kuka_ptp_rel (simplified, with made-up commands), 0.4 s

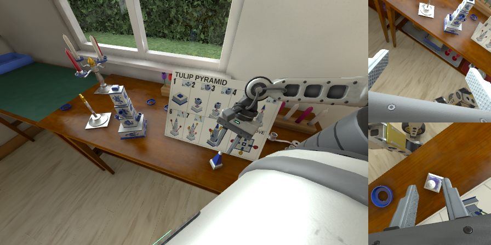R joints 96 102 -114 136 -79 71 -77, 225 -284 133, -11 41 -91, 96 26 1, 34. L joints 72 126 -29 117 -36 80 -16, 257 372 490, 62 -40 -68, -48 -87 7, 110. Torso joints 462. Base. Head -33 48. Camera 106 -43 513, 56 -36 -74, -54 -84 0

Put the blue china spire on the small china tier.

R: PTP_REL {A1 -2.83, A2 -2.47, A3 -2.93, A4 -0.75, A5 -3.43, A6 -4.83, A7 0.60}
